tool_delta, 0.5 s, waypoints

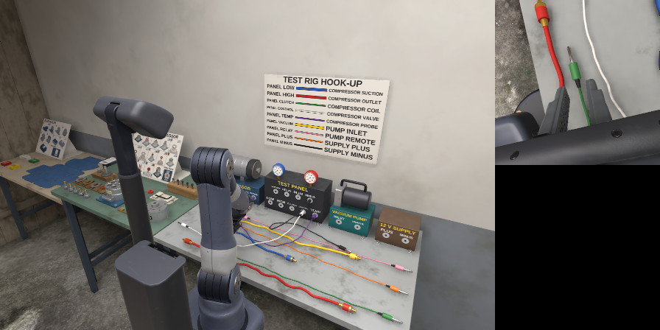R -131 751 981, -42 87 27, 52 -1 85, 23. Base. Camera 1643, -1 41 91, 100 3 0

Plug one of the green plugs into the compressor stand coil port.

R500500567500500500500 B500500500
